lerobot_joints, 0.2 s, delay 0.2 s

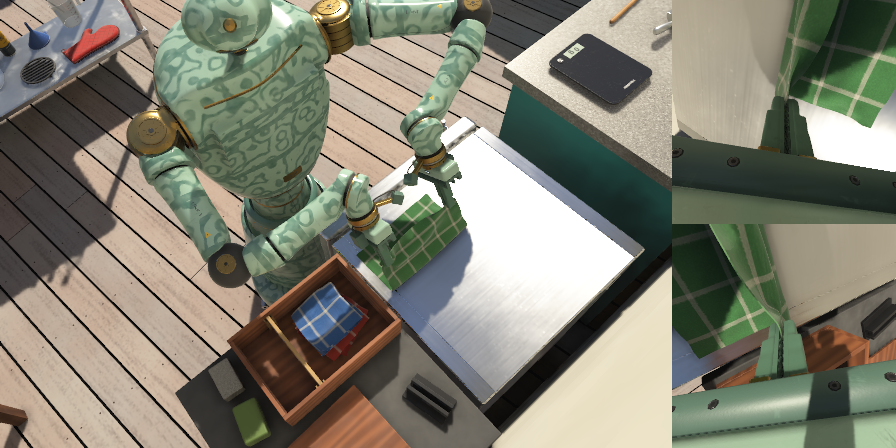R joints 78 12 -81 102 80 -116 32, 513 11 84, 50 2 -87, 87 0 50, 2. L joints 105 53 -112 125 76 -80 15, 498 221 88, 49 0 -87, -87 -1 -49, 2. Torso joints 307. Base. Camera 901 -306 1177, -43 23 -87, 62 77 -10
{"right_j1.pos": 78.0, "right_j2.pos": 11.8, "right_j3.pos": -80.9, "right_j4.pos": 101.6, "right_j5.pos": 80.2, "right_j6.pos": -116.3, "right_j7.pos": 31.8, "right_grip.pos": 2, "left_j1.pos": 105.3, "left_j2.pos": 52.8, "left_j3.pos": -111.8, "left_j4.pos": 124.7, "left_j5.pos": 76.4, "left_j6.pos": -79.9, "left_j7.pos": 15.3, "left_grip.pos": 2, "t1.pos": 307.5, "forward.pos": 0.0, "left.pos": 0.0, "turn_left.pos": 0.0}

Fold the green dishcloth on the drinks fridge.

{"right_j1.pos": 75.0, "right_j2.pos": 12.8, "right_j3.pos": -86.0, "right_j4.pos": 108.8, "right_j5.pos": 71.0, "right_j6.pos": -118.7, "right_j7.pos": 39.7, "right_grip.pos": 4, "left_j1.pos": 99.7, "left_j2.pos": 55.1, "left_j3.pos": -113.8, "left_j4.pos": 132.6, "left_j5.pos": 60.6, "left_j6.pos": -83.6, "left_j7.pos": 26.5, "left_grip.pos": 2, "t1.pos": 307.5, "forward.pos": 0.0, "left.pos": 0.0, "turn_left.pos": 0.0}
